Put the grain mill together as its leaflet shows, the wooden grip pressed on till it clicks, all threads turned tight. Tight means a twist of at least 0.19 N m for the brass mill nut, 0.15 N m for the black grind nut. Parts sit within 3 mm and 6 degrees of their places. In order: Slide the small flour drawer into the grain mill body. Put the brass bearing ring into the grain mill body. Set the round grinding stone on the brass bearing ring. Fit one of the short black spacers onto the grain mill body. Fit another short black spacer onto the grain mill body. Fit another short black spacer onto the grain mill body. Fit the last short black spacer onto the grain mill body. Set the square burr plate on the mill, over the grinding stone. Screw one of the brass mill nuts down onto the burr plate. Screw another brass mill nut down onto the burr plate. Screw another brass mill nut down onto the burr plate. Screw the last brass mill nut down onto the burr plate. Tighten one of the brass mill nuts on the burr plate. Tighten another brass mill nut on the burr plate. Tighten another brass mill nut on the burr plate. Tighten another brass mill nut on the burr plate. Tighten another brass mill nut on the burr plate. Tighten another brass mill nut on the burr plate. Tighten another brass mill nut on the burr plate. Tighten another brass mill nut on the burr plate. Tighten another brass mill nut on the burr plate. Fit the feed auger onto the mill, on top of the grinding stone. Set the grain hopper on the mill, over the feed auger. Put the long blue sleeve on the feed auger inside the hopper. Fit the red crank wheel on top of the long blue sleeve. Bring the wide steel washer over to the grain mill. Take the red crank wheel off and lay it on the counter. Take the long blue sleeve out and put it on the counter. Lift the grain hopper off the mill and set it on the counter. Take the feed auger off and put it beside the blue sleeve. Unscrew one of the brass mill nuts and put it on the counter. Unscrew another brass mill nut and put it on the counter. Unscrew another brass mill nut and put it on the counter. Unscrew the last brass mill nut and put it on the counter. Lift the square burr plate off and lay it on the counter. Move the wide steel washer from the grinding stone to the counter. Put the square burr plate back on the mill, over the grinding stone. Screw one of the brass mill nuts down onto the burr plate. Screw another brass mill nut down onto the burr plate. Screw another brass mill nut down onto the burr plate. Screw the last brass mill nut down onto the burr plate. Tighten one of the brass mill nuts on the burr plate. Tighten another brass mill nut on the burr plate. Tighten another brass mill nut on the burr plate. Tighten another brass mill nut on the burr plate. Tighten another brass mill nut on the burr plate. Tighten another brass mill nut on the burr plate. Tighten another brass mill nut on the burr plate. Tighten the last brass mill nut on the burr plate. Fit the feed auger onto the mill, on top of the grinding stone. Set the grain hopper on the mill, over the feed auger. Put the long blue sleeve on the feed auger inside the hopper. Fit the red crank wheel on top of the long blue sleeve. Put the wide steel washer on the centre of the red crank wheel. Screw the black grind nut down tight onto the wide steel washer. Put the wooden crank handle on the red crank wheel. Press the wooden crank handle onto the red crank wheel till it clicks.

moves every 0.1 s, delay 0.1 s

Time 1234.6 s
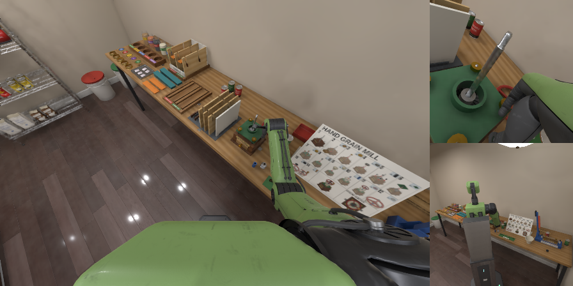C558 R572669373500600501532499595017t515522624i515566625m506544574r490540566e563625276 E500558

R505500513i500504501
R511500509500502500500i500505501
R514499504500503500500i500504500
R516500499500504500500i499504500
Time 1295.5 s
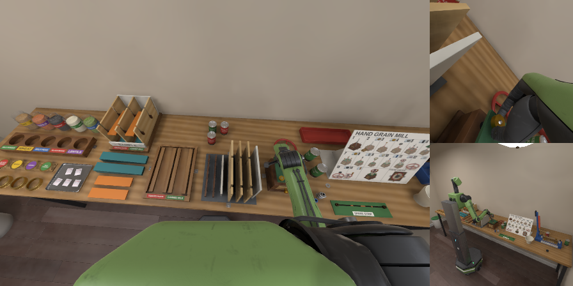C558 R585669332529596497510500599007t514531624i516563625m506544566r490541557e579629236 E500558

R502499501502515509500m500501498r500501499
R502499500502516509500
R502499500503516509500
R502499500503515508500
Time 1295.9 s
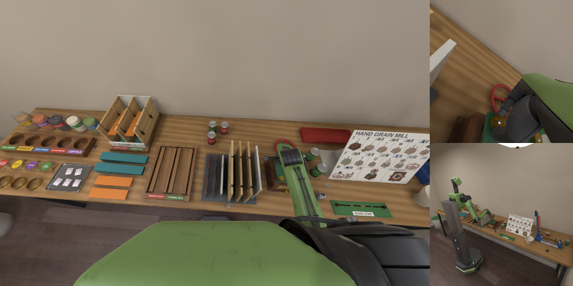C558 R585669332513599495535500594008t513531624i516562625m506545564r490542556e580629238 E500558

R502499500504515508500
R502500499504515508500
R502500499505515508500t509533486m500501499r500501499
R502500498505515508500
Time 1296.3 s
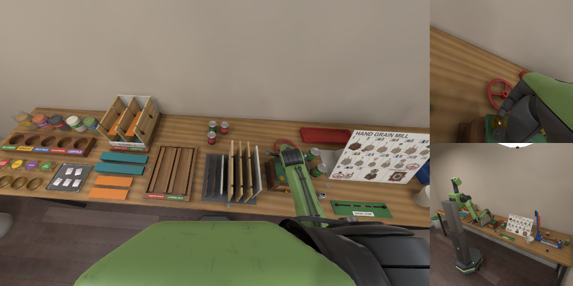C558 R585669332502600499552500585008t511531624i516562625m506545563r490542556e581628238 E500558

R502500498506514508500
R502500499504509505500
R501500499501504502500
Rt510533486
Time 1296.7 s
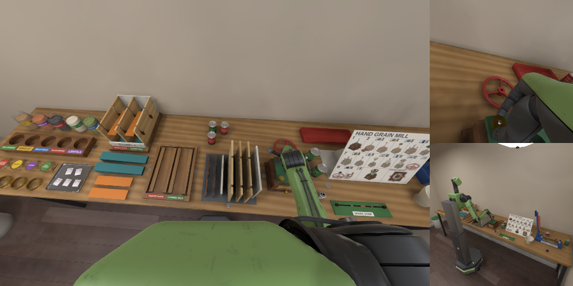C558 R586669332493600506565500576008t512531624i516562625m506546563r490543555e582628236 E500558

hold
Rt508526491i503475490
Rt503509498i501491498
Rt499499500i497501500
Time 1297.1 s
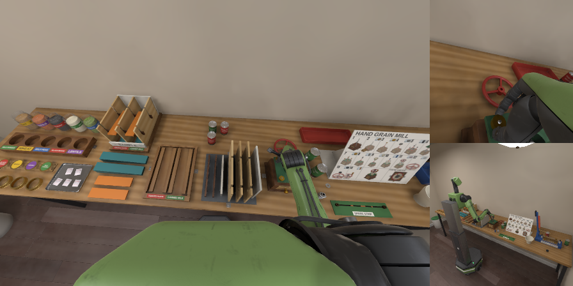C558 R586669332493600505565500576007t513531624i523561626m506546563r490543555e582628236 E500558

Rt499497500i493503500
Rt500497499i498503499
R500500500t500496499i499504499
Rt502494500i498506499m500499505r500498504
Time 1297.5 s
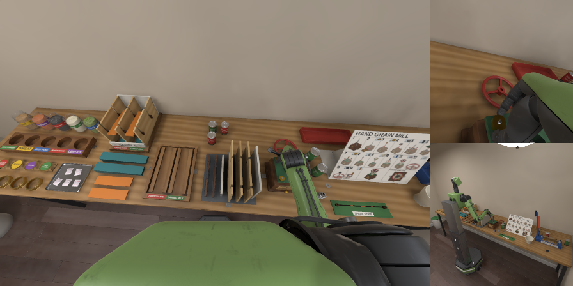C558 R586669332493600505565500576013t512527624i517565626m506546563r490543555e582628236 E500558

Rt502496501i498504500m500499506r500497506
R499499500500499499500t503499501m500500506r500498508
R499499501498494496500m500500506
R499500501495489493500m500500502r500500504
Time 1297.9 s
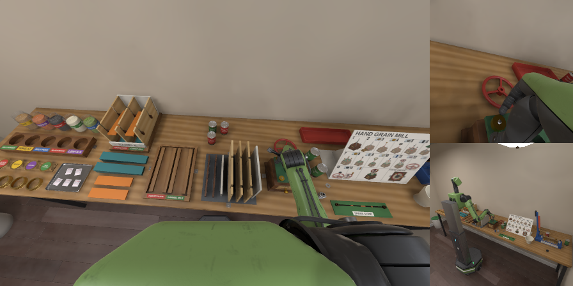C558 R586669332494600505564500577019t514523624i515570625m506545569r490540562e582628236 E500558

R498500501494486492500m500500502
R498500501494485492500m500500502r500500502
R498500501495485492500
R498500501496484492500
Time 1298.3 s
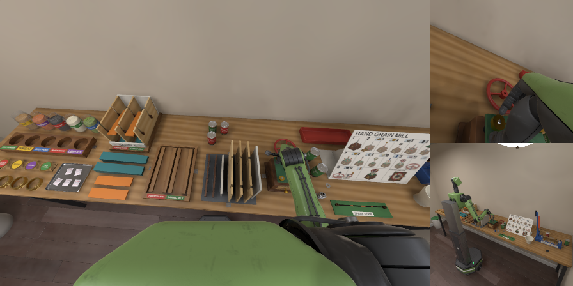C558 R585669332506600497548500588019t515524624i515570625m506544572r490540566e581628238 E500558

R498500501497484491500m500500501
R498500500497484492500
R498500499497485492500m500499501
R498500499498485491500
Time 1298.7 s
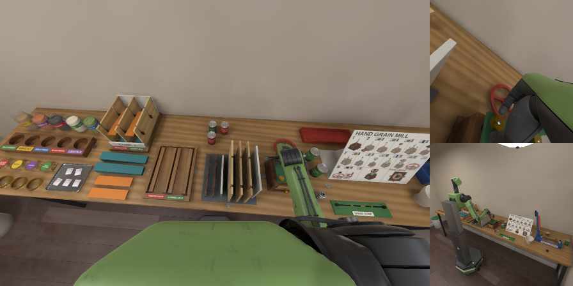C558 R585669332519598495526500597018t515524624i515570625m506544573r490541566e580629238 E500558

R498501500499484491500
R497501500499484491500
R497501499499485491500
R498500499500485491500
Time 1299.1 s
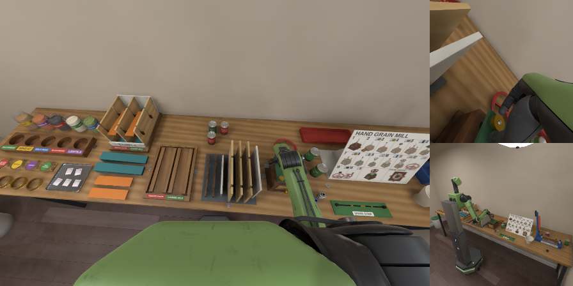C558 R585669332533595499503500600018t515524624i515570625m506543574r490541566e579629236 E500558

R498500499501485491500
R498501498501485491500
R498501498501485490500
R498501498502486491500
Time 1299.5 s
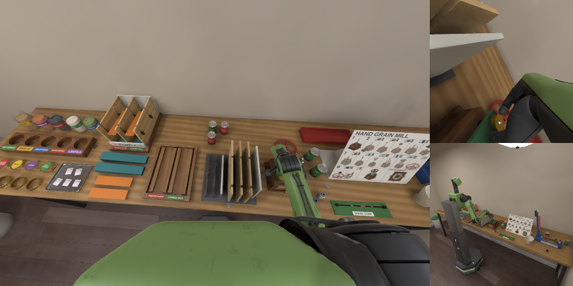C558 R585669332544589508481500598018t515524624i515570625m506543574r490541566e579629233 E500558

R499500499502491494500
hold
hold
hold
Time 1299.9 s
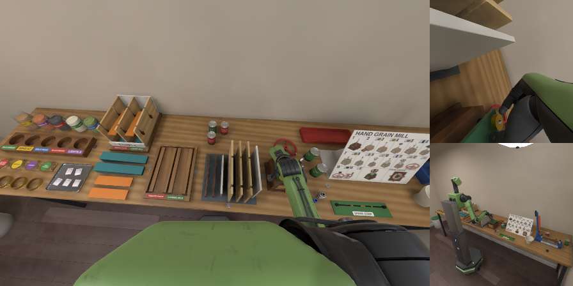C558 R585669332549586515471500596018t515524624i515570625m506543574r490541566e579629230 E500558

Rt501505500i500495500
hold
Rt500505500i500495500
Rt500505500i500495500
Ri500495500
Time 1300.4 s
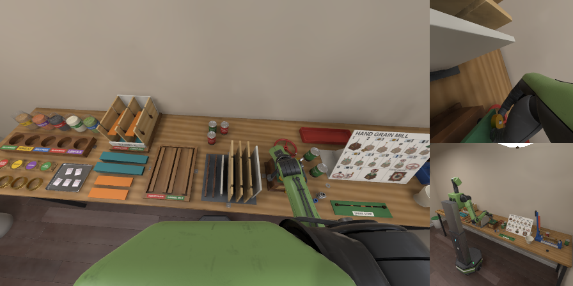C558 R585669332549586515471500596011t515528625i515566626m506543574r490541566e579629230 E500558

Rt500505498i500494498
Rt502518494i503482494m500500498r500500498
Rt503529488i505472487m500500497r500500497
R500500501499503502500t504532486i506469485m500500497
R500500501499509506500t504533486i505469485m500500497r500500497
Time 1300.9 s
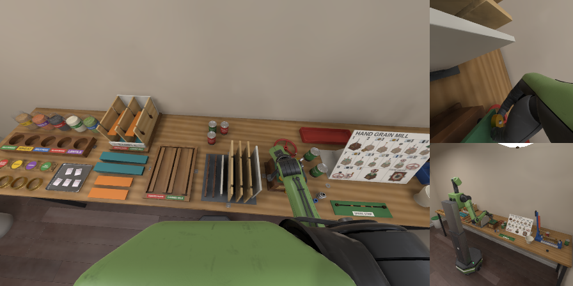C558 R585669332549586515471500596007t515531624i517563625m506543572r490541564e579629230 E500558

R500499502498514509500m500500497r500500497
R501499502498515510500i505470486m500500497
R502499502499515509500t507533485m500500497r500500497
R502499501499515509500
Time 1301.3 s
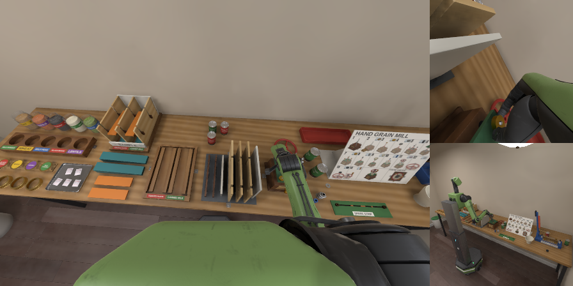C558 R585669332540592504490500599008t511530624i516562625m506543568r490541561e579629233 E500558

R503499501500516509500t510534485m500500497r500501497
R503499501500516509500
R503499500501516509500
R503499500501516509500m500501498r500501498
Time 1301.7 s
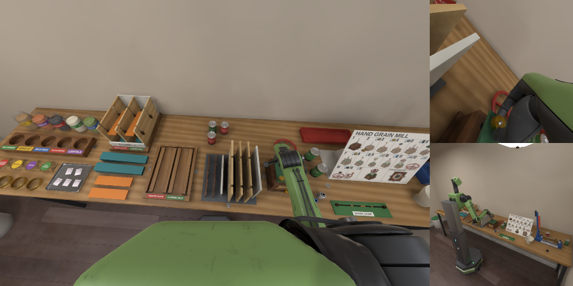C558 R585669332527596497512500599007t511530624i516562625m507543565r490542557e579629236 E500558

R503499500502516509500
R503499500502516509500t512534485i505471487r500501499
R503499499503516508500
R503499499503516508500
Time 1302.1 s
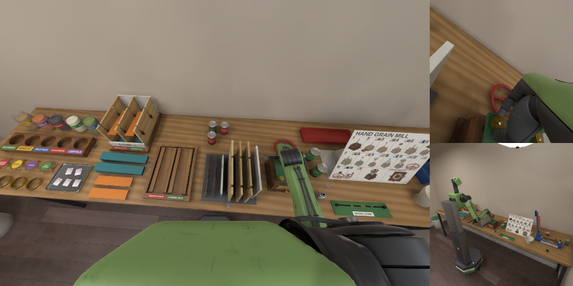C558 R585669332514599495535500594008t510530624i516562625m507544563r490543556e580629238 E500558

R503500499504516508500
R503500498504516508500t514534485i506471487
R503500498505516508500
R503500498506516509500
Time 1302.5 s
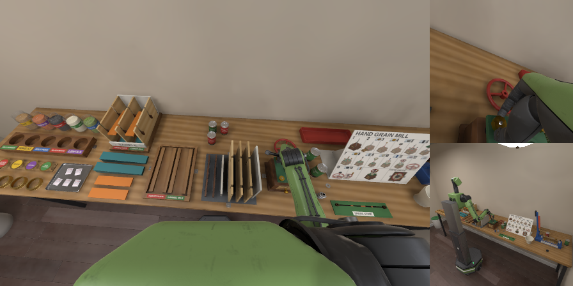C558 R585669332499600501557500582008t509530624i515562625m507544563r490543556e581628238 E500558

R503500497505512507500
R500499500503506504500
hold
hold
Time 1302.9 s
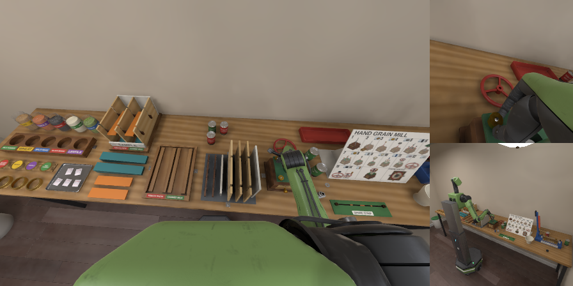C558 R586670332493600505566500575005t513533623i515562625m507544563r490543556e582628237 E500558

hold
R498500501500500500500t512530486 B500500500
hold
R498500502
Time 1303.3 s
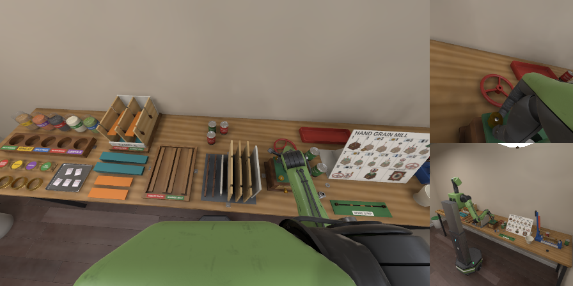C558 R586670331493600505566500575005t514534623i515562625m507544563r490543556e582627236 E500558

hold
Rt510527488i505474488
Rt505513496i502487496
Rt500499500i500501500
Rt500498500i500502500
Rt501498500i500503500
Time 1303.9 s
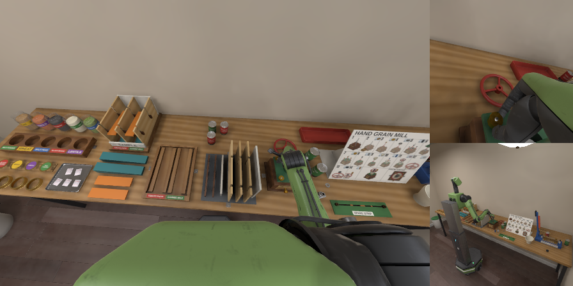C558 R586670331494600505566500575007t513532624i515564625m507544563r490543556e582627236 E500558

Rt501497500i500503500
Rt502493500i500506500m500499503r500499503
Rt502493500i500507500m500499507r500499505
Ri500505500m500498507r500499505
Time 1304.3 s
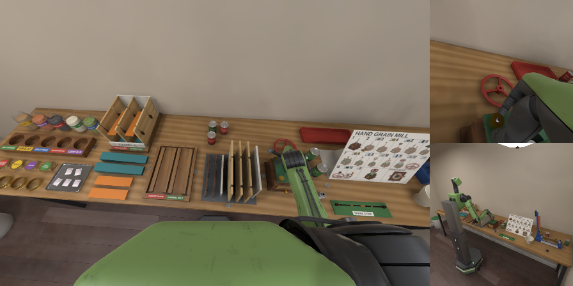C558 R586670331493600505566500575013t513528624i515567625m507544564r490542556e582627236 E500558

Rt501499501i500501501m500500506r500499506
Ri500498501m500501505r500499505
Ri500498500r500499504
hold
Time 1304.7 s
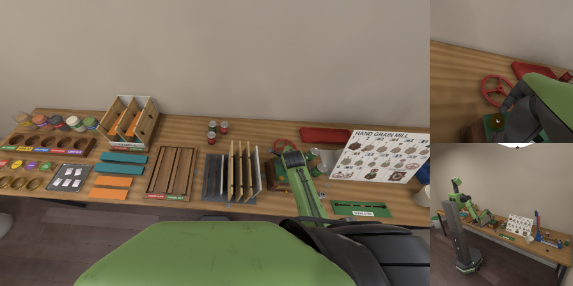C558 R586670331494600505566500575019t515523624i515571626m507543573r490541565e582627236 E500558

R497499502499497499500i500498499
R495497506498493497500i500499500
R495496506498491496500
R497498504497491495500
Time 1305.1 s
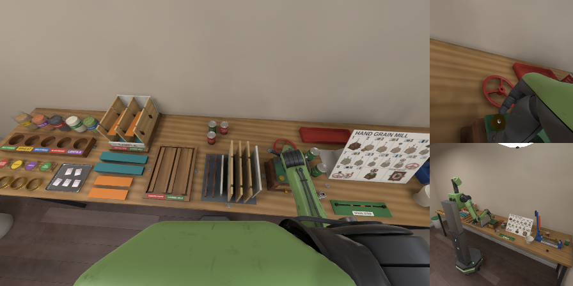C558 R585669332495600504562500578018t515524625i515569625m507544574r490540566e581628237 E500558

R498499501498493496500
R499500500
R500500500500500500500
hold
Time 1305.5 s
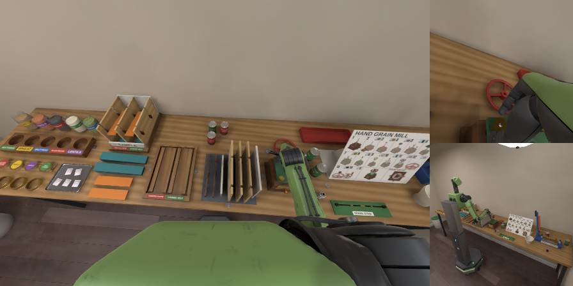C558 R585668333500600501554499584018t515524625i515569625m507544574r490540566e581628238 E500558

hold
R500501499
R502502497499501500500
hold
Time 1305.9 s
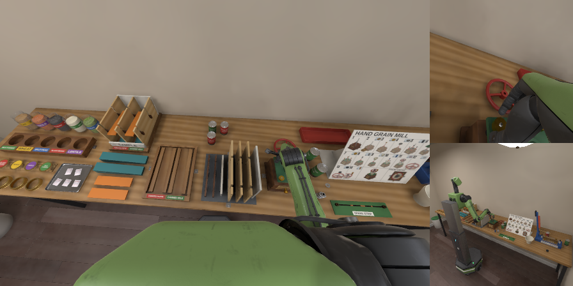C558 R585669333500600501555500583018t515524625i515569625m507544574r490540566e581628238 E500558

hold
hold
R500500500t500505500i500495500
hold
Rt500505500i500495500
